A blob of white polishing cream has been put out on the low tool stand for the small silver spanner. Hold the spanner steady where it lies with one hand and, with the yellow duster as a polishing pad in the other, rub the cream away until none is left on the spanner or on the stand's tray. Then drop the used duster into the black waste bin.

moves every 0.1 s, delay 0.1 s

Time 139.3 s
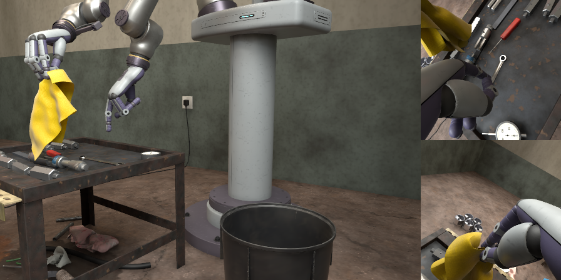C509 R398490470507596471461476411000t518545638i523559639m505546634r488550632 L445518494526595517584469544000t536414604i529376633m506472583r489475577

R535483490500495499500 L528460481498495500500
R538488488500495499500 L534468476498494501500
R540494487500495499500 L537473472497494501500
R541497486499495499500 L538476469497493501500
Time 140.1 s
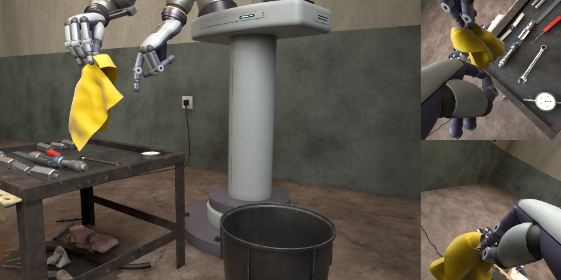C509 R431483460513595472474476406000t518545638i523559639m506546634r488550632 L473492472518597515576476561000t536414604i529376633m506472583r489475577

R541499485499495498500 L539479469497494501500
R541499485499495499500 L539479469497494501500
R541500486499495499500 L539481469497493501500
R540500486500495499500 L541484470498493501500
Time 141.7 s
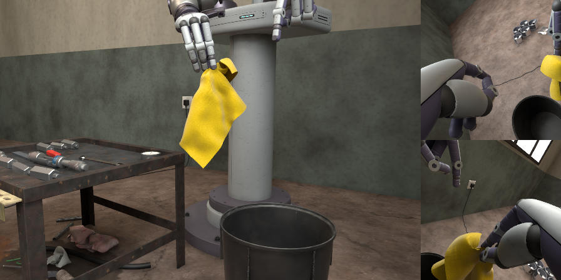C509 R503488436526593475500474404000t518545638i523559639m506546634r488550632 L548473422505600506549493587000t536414604i529376633m506472583r489475577

R538513488499496500500 L545495473498494502500
R536519488499497500500 L545495473497494502500
R534524488500497499500 L543495475497494501500
R530527488t501524490i498482493m500501501 L538495478498495501500
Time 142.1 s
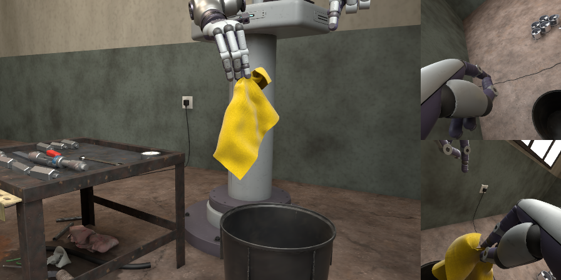C509 R520494431528593476506473404000t518545638i523559639m506546634r488550632 L568471411502600503541497591000t536414604i529376633m505472583r489475577

R527530489499499499500t502528488i498480492m500499500 L532497480498495501500
R524529490499498500500t502532486i498477491r500499500 L527497484498496501500
R520526491t503535483i498475489m500498498 L520498488499497500500
R517520492499499500500t503538481i498474488m500497498r500498499 L514498491499498500500
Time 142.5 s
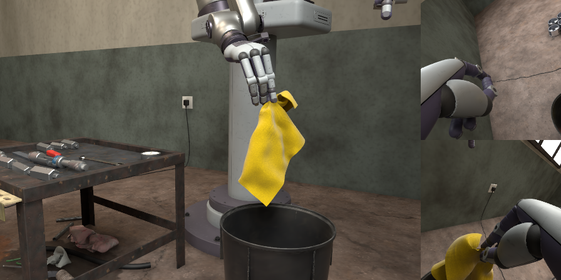C509 R531507426529593477508474404000t518545638i523559639m506546634r488550632 L582469403500600500535500594000t536414604i529376633m506472583r489475577

R513516495t503539479i498473487 L507499496
R508510496
R504505498t503534483i498475489m500499499
Rt502526489i498479492m500501501r500501501
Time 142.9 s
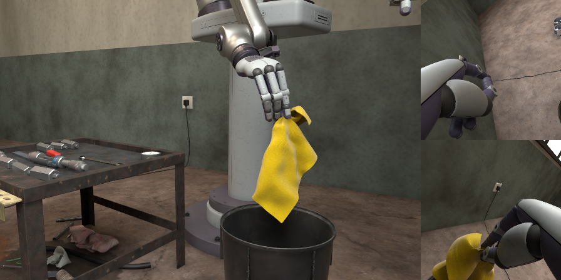C509 R536513424530593477509473404000t518546637i523560639m506545634r488548632 L584469401500600500534500594000t536414604i529376633m506472583r489475577

Rt501520493i499483494m500503502r500502501
hold
hold
Rt501520492
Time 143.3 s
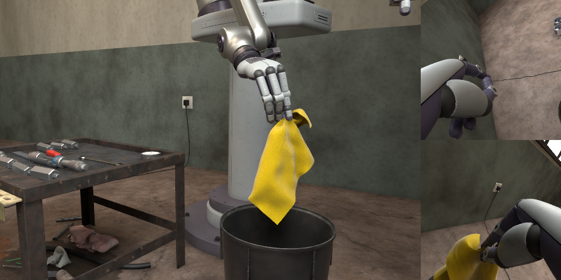C509 R536513424530593476509473404000t518546638i523560640m506547634r488550632 L584469401500600500534500594000t536414604i529376633m506472583r489475577

Rm500501501
hold
Rt501516494i499487495m500504502r500503501
Rt500500498i500504500m500516504r499512502
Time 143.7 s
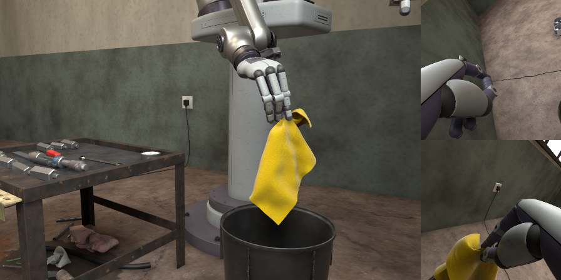C509 R536513424530593476509473404000t518545638i523560639m506546634r488550633 L584469401500600500534500594000t536414604i529376633m505472583r489475577

Rt499481500i502517500m500529506r498523502
Rt499477500i502521499m500536505r498525501
Rt499476500i502518498m500523500
Rt500488499i501509498m500509498r499509499
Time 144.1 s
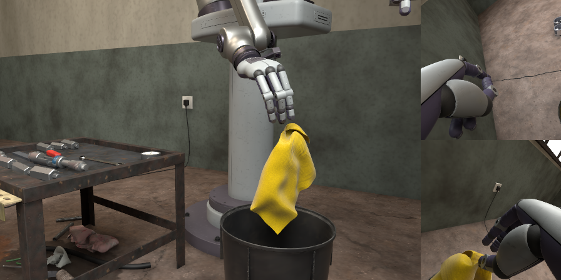C509 R536513424530593476509473404035t517527638i525578639m506579640r486576635 L584469401500600500534500594000t536414604i529376633m506472583r489475577

Rt500496499r499506499
hold
hold
hold
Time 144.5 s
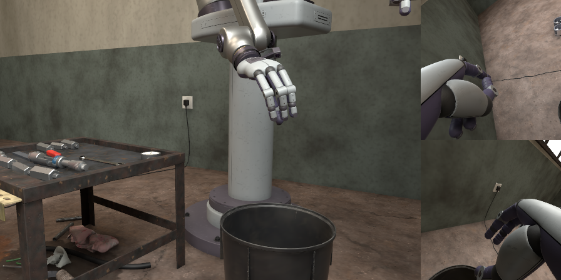C509 R536513424530593476509473404047t516520637i525583638m505583638r485583634 L584469401500600500534500594000t536414604i529376633m506472583r489475577

R499496501
R497487504
R496478506
R495472508
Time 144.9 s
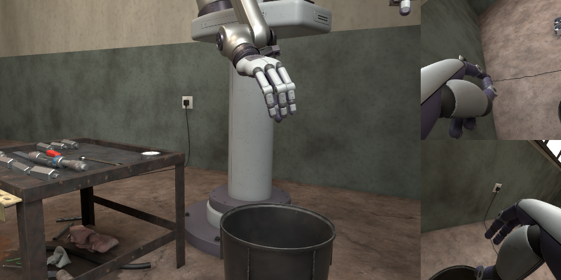C509 R535509425530592476509473404047t516520637i525583638m506583638r485584634 L584469401500600500534500594000t536414604i529376633m505472583r489475577

R495473508
R496478506
R497486504
R499494502
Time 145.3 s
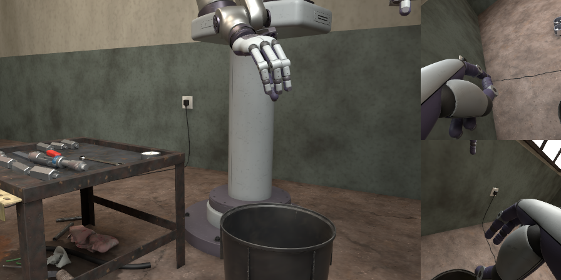C509 R534499428530592476509472404047t516520637i525583638m506583638r485584634 L584469402500600500534500594000t536414604i529376633m506472583r489475577

hold
hold
hold
hold
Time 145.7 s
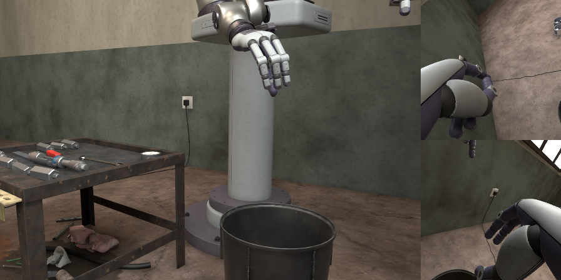C509 R534498429530592476509473404047t516520637i525583638m506583638r485584634 L584469401500600500534500594000t536414604i529376633m505472583r489475577

hold
hold
hold
hold
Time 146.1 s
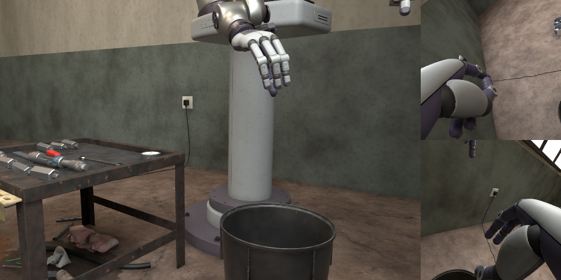C509 R534498429530592476509473404047t516520637i525583638m506583638r485584634 L584469401500600500534500594000t536414604i529376633m506472583r489475577

hold
hold
hold
hold
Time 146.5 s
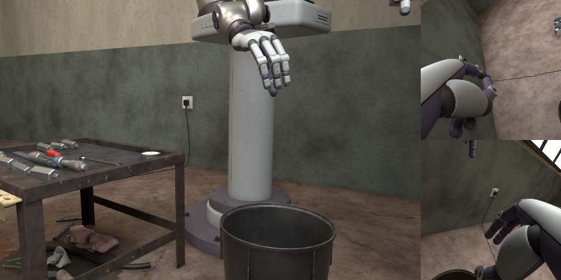C509 R534498429530592476509473404047t516520637i525583638m505583638r485584634 L584469401500600500534500594000t536414604i529376633m506472583r489475577

done
